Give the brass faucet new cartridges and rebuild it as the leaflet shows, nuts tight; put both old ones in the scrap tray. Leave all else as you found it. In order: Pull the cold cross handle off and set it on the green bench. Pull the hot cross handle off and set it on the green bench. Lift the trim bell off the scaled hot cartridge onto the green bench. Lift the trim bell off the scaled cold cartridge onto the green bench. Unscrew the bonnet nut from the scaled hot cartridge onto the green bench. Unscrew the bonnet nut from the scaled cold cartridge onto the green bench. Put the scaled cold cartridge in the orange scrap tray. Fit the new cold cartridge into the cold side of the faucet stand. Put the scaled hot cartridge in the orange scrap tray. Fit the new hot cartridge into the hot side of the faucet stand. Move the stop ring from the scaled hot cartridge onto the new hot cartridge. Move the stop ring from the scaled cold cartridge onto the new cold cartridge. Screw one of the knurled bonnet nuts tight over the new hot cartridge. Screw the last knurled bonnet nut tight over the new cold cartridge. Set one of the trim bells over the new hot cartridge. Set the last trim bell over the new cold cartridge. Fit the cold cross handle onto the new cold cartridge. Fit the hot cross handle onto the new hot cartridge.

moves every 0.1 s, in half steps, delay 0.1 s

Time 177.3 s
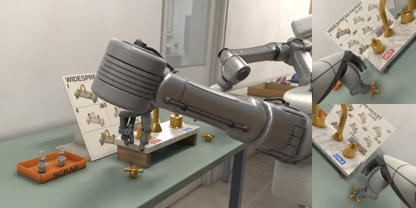C512 R556584585500600500408500539048t513519634i525583636m507583635r489543571e655514615 L489584493499600500562501422048t513481634i526417635m507417635r489457571e491519388

R524554512500494500500 L496554473499508497500
R510538503 L497538489
R504522501 L501522496
hold
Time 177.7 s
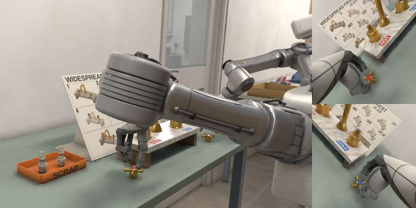C512 R559593586500600500407500536048t513519634i525583636m507583635r489543571e657517616 L488593489500600500559500420048t513481634i526417635m507417635r489457571e491522385

hold
hold
hold
R501506498 L502506501502496501500
R503516499 L503514503502494501500
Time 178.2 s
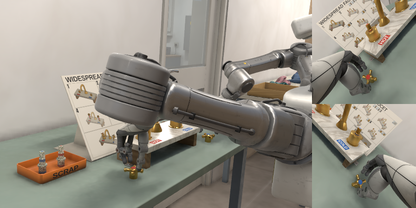C512 R559593586500600500407500536048t513519634i525583636m507583635r489543571e656517616 L488593489500600500560500420048t513481634i526417635m507417635r489457571e491522385

R503530499 L503526503499492502500
R502536501t500501500i500497500m500498500 L502534501499492502500t500499500i500501500m500501500
R503532499t501504501i500494500m500495500 L503534499t501495500i500505500m500505500e489506520
R503522499i500494500m500495500 L503524499500498500500
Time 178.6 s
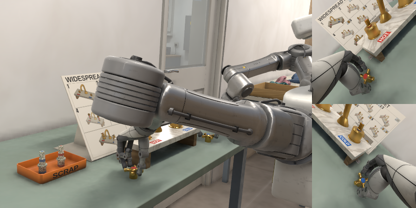C512 R559599586500600500407500536047t513519634i525582636m507583635r489543571e655519617 L488598490500600500564500423048t513481634i526417635m507417635r489457571e489524388

R503510499t501504500i500494500m500495500 L503510499t501496500i500505500m500505500
Rt501506500i500494500m500495500 Lt501497500i500505500m500504500
Ri500494500m500495500 Lt500497500m500504500
Rt501505500i500493500m500495500 Lt501497500i500505500m500504500
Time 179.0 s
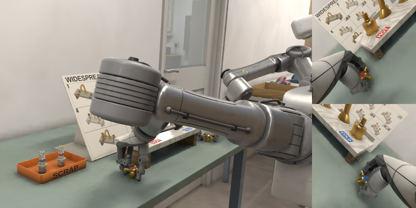C512 R559602586500600500407500536033t514525635i525573636m507575635r489543571e654520618 L488602490500600500564500423035t514476634i526425635m507424635r489457571e488524389

Rt501506500i500493500m500495500 Lt501496500i500504500m500504500
Rt501506500i500493500m500495500 Li500505500m500504500
Rt501506500i500493500m500494500 Lt501496500i500505500m500504500
Rt500501499i500498499m500494499 Lt501496500i500505500m500504500
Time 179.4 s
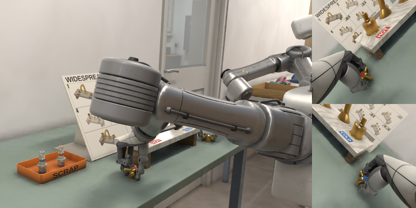C512 R559602586500600500407500536022t515530635i525566636m507569636r489543571e654520618 L488602490500600500564500423027t515472634i526429635m507429635r489457571e488524389

R503498499m500494500 Li500505500m500504500
Rm500494500 L503496499t500501500i500501500m500505500
R501496498m500497500 Lm500505500
R501496498t501509498i500496499m499498498 L503496499m500505500
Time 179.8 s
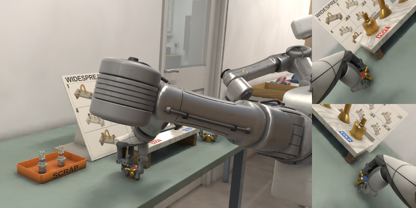C512 R559602586500600500407500536019t515529634i526565635m507563636r489543571e654520618 L488602490500600500564500423021t515470634i526434636m507433635r489457571e488524389

Rt501515497i499493498m499496497r500500497 Lm500505500
Rt501515497 Lt500497500i499502500m500501500
Rt501513497r500500497 Lt501491498i499504499m499502498r500499498
Rt501513497i499493498m500495498r500500497 Lt501488497i499505498m499504497r500500497
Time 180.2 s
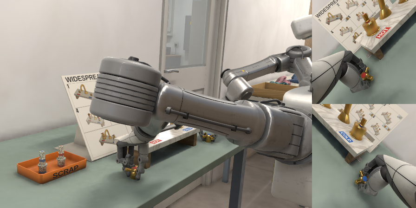C512 R559602586500600500407500536016t515531634i526565635m507563635r489543568e654520618 L488601490500600500564500423020t515471634i525434636m507437636r489457571e488524389

R503494499t501513497i499492498r500500497 L500496500t501488497i499505498m499506497r500500497
R503486499501500498500t501513497r500500497 L500486500498500499500t501488497r500500497
R501476498499498497500t501514496r500501497 L502474501499502497500t501488497i499506498r500500497
R498456499499494496500t501514496i498492497r500501497 L502456501499506497500t501488497r500500497
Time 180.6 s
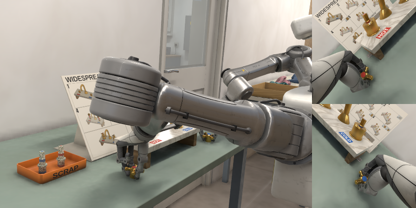C512 R559601586500600500407500536016t515531634i526564636m507563635r489543565e654520617 L488601490500600500564500423017t515469634i525435635m506437635r489457568e488523389

R497438497499490496500t501515495m499494497r500501497 L503440503497510497500t500488497r500499497
R491418495499486497500t501517495i498491497m499493497r500501498 L503418509496516499500t500486496i499507498m500507497r500499497
R484406491499480497500t501517495e504474489 L505406518496520499500t501484496r500499497
R469402484499476497500t501517495r500502499e484470491 L504402533499524497500t500484496i499508498m500508497r500499497
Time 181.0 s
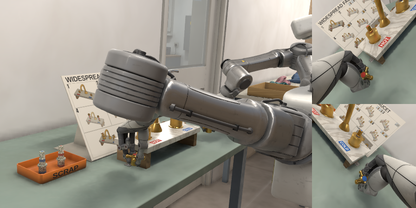C512 R558589586503600499405503530016t515531634i526564635m506563635r489545561e657516616 L489589491502600497559497419017t515469634i525435635m506437635r489456564e491520387

R457404478499474496500t501517495 L506404548499528497500t500484496
R440416470499472497500t501517495 L509416564498530499500t500484496r500499499
R429428465498472499500t501517495 L513428578498532499500t500484495r500498499e472478575
R419442459500472500500t501517495 L515442589500530500500t500484495
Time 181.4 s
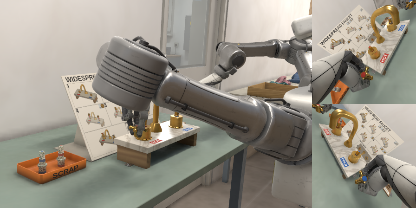C512 R549570582506600500401505512016t515531634i526564636m506562635r489547560e651511615 L490570500502600495542495410016t515469634i525435635m507437635r489455561e489516393

R415452456499474502500t500517495 L514452593502528501500t500484495
R421466458499478502500t500517495e410488492 L514466587503522499500t500484495
R432476463499484502500t500517495i498490496 L513476576503518499500t500484495
R450496473499488502500t500517495 L511494558502514501500t500484495
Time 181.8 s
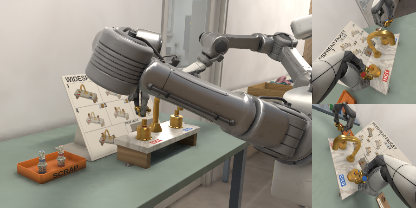C512 R530560573506600500400506492016t515531634i526564636m506562635r489547560e628507613 L492560521502600494522494403016t515468634i525435635m507437635r489453560e482513416

R466512481499492502500t500517495 L509512538502510501500t500484495
R482522490499494502500t500517495 L506522521502506501500t500484495
R494522494t500517495 L504520508t500484495
R501514496t500517495 L503512499t499484495
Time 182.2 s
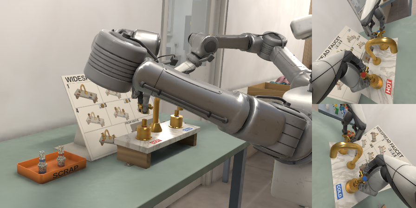C512 R524562569506600501401506487016t515531634i525564635m506562635r489547560e623508613 L494562528501600495516495401016t515468634i525435635m507437635r489453560e481514421

Rt500517495m500494497 L503504497t499484495
Rt500517495 Lt499484495
Rt499517495 Lt499484495
Rt499517495m500495498 Lt499484495
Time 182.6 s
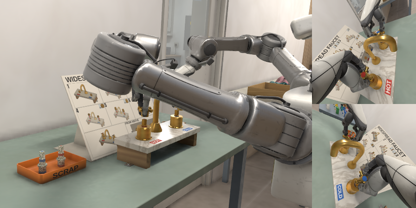C512 R524564569505600500401505487016t515531634i525564635m506562635r489547560e622509613 L494564528501600495516495401016t515469634i525435635m507437635r489453560e480515421

R501504503t499517495 L500502500t499484495
R501508503t499517495 L500508500500498500500t499484495
R501512503t499517495 L501514498t499484495
R500512500t499517495 L501514498500496500500t499484495
R501510498502510501500t499517495 L501510498500488500500t499484495
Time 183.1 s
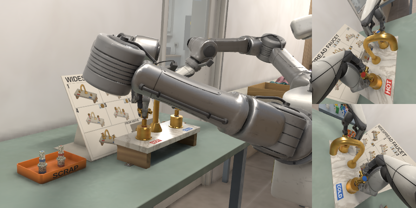C512 R524566570505600500401505487016t515531634i526564635m507562635r489547560e622510614 L493566528501600495516495401016t515469634i525435635m507437635r489453560e480516421

R503506499502516501500t499517495 L503504499500484500500t499484495e504488508
R503502499500494500500t499517495 L503502499499506502500t499484496
R503502497500470500500t499517495 L503504499499530502500t498485496
R501504498500482500500t498517495 L501506498500520500500t498485495
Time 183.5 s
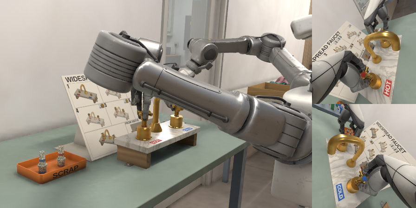C512 R524568570505600501401505490016t515531634i526564635m507563635r489547560e622510614 L494567528501600495520495402016t515468634i525435635m507437635r489453560e480515421

R501504498500506500500t498517495 L501504498500494500500t498484495
R503500497500512500500t498517495 L501500496500486500500t498484495
Rt498517495 Lt498485495
Rt498517495 L501498498t498485495
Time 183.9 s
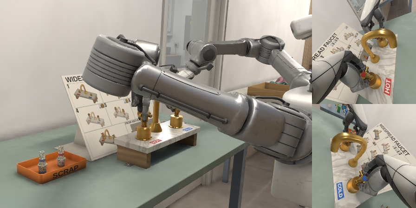C512 R523568570505600501401505486016t515532634i526564635m507563635r489547560e622511614 L493568528501600495516495401016t516468634i525435635m507437635r489453560e480516421

Rt498517495 Lt498485495
Rt498517495 Lt498485496
Rt498517495 Lt498485496
R501500498500502500500t498517495 L501500496t498485496
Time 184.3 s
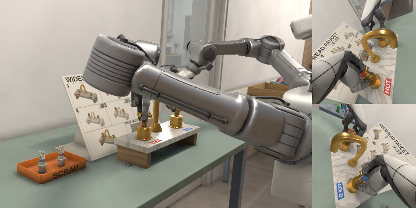C512 R523569570505600501401505486016t515532634i526564635m507563635r489547560e622511614 L493569529501600495517495402016t516468633i525435635m507437635r489453560e480516421

R503504499500504500500t498517495 L501504496500496500500t498484496
R503508499t498517495 L501508496500498500500t498485495
R501508498500494500500t498517495 L501510498500506500500t498485495
R501508496t497516495 L501510498t497485495
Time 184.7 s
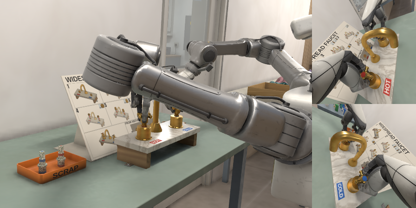C512 R524570570505600501401505487016t515532634i526564635m507563635r489547560e621512614 L493570528501600495518495402016t516468634i525435635m507437635r489453560e480517421

R501506496500498500500t497517495 L501508498500500500500t497485496
R503504497500504500500t497517495 L503504497t497485496
Rt497517495 Lt497485496
Rt497517495 Lt497485495
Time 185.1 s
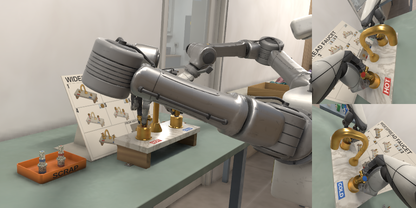C512 R523571570506600500401506486016t515532634i526564635m507563635r489547560e621513615 L493571528501600495517495402016t515468634i525435635m507437635r489453560e479518421

Rt497516495 Lt497485495
Rt497517495 Lt497485496
R501500496501500503500t498508498i499495499m500497499 L501500496t498492498i499504499m500504498
Rt500500501i500499500m500499500 L501500496502500501500t500500501i500501500m500501500
R503498497501500504500t500499500i500501500m500501500 L501500496504500501500t500501500i500499500m500499500
L501500496504500501500
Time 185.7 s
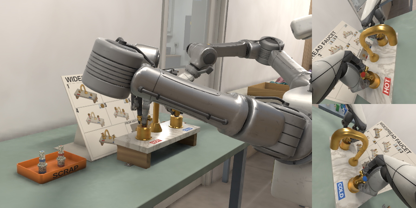C512 R523571570504600501401505487017t515530634i526565635m507563635r489547560e622512615 L493571528501600495517495402018t515469634i525435636m507437636r489453560e479518421

R503498499499500504500t500500499i500501499m500501499 L501498496504500501500t500500499i500499500m500499500
R503498499499500504500t500499500i500501500m500501500 L503496499504500501500t500501500i500499500m500499500
Rt499496500i500506500m500506500 L503496499504500501500t499505500i500495500m500495500
R503496499501500504500t499493500i500512500m500514500r500498505 L503496499504500501500t499508500i500490499m500487499r500502505
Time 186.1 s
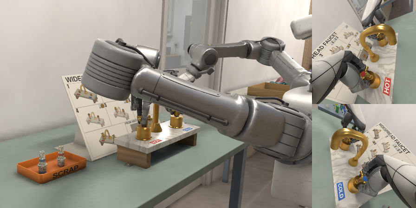C512 R523571570502600500401502487021t515529634i526567635m507565635r489547560e623513615 L493571528500600498516498401021t515470634i526432636m507435636r489453560e480518419

Rt498491500i500513500m500515500r500497507 Lt498511500i500488499m500485499
R503496499t499491500i500510500m500512500r500497507 L501496498t498510500i500489500m500488500r500501506
R503490499t499495500r500499505 L501492498t499505500r500501506
R503482499t500499500r500500504 L503482499t500501500r500501505
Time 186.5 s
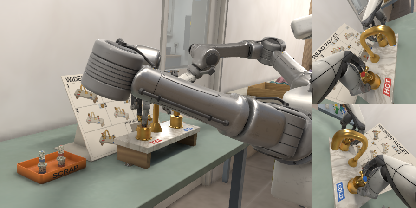C512 R524571570500600500401500487047t513519634i526581635m507582635r489543568e624513615 L493571528500600500516500401048t513482634i526419635m507419635r489455566e480518419

R503466499i500501500 L503466499t500501500i500498500m500498500r500501504e506482502
R501446498t499497500i500505500m500504500 L503446499t499504500i500495500m500495500r500501502
R508432502500504500500t499495500i500506500m500506500e509474490 L501432492502494501500t499505500i500495500m500494500
R518430508500510500500e520470490 L498428480500488500500t499503500i500496500
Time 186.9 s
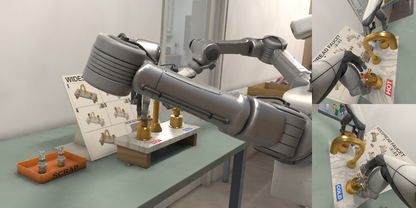C512 R523563570500600500401500487052t513517634i526585635m507585635r489544571e625509614 L493563528500600500517500401055t513485634i526414635m507414635r489456571e482513418

R536432518500520500500e540470492 L495432458500480500500
R557436531500530500500e561474492 L489436436500470500500
R573442540500534500500e578478492 L485444417500466500500
R580446545500536500500 L483448410500464500500
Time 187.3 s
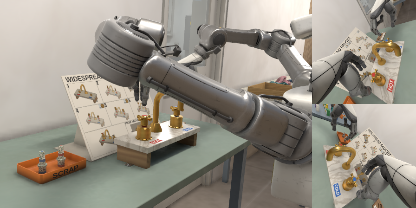C512 R530551574500600500400500500059t513514634i526588635m507589635r489544571e633504612 L492551521500600500530500405060t512487634i526411635m507411635r489457571e485509411

R574454543500534500500 L481454416498466499500
R564462537501526498500 L483462427498472499500
R550472529501518498500 L488470446498482499500
R534480519501512498500 L491480462497490501500
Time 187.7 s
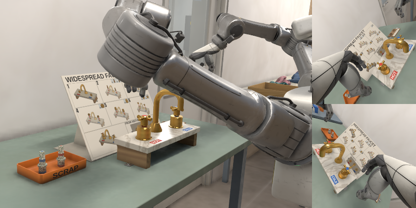C512 R546541583499600500403499524059t512514634i526588635m507589635r489544571e652503610 L488541502500600501553501415060t512487634i526411635m507411635r489457571e493507394

R520488511 L495488477497494501500
hold
hold
L503498499500500500500
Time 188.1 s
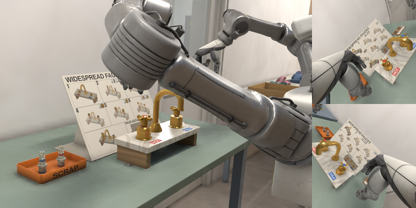C512 R550539585500600500404500528059t512514634i526588635m507589635r489544571e654503610 L486539498500600500556500417060t512487634i526411635m507411635r489457571e494507393

hold
R503498499
hold
hold
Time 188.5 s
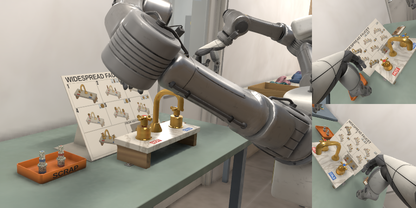C512 R550539585500600500404500527059t512514634i526588635m507589635r489544571e654503610 L486539498500600500556500417060t512487634i526411635m507411635r489457571e494507392

hold
hold
hold
hold
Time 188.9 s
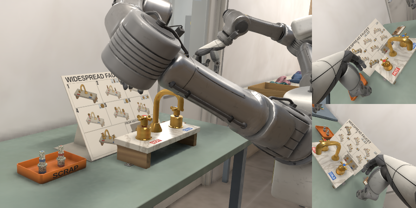C512 R550539585500600500404500527059t512514634i526588635m507589635r489544571e654503610 L486539498500600500556500417060t512487634i526411635m507411635r489457571e494507393

hold
hold
hold
hold
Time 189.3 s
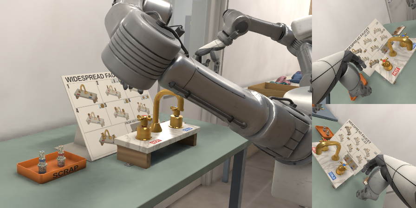C512 R550539585500600500404500527059t512514634i526588635m507589635r489544571e654503610 L486539498500600500556500417060t512487634i526411635m507411635r489457571e494507393

done
